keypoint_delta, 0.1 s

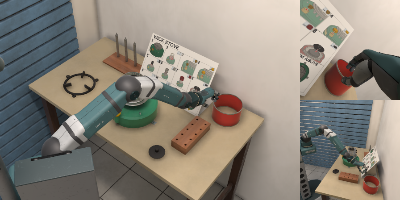R 294 1287 1299, 37 89 26, 73 -45 52, 29, tips 15 22 124, 21 66 125, 4 66 125. Base. Camera 1427, 0 70 71, 100 0 0

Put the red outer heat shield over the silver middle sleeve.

R525513492514493507507494499t501504499i500498499m500498500
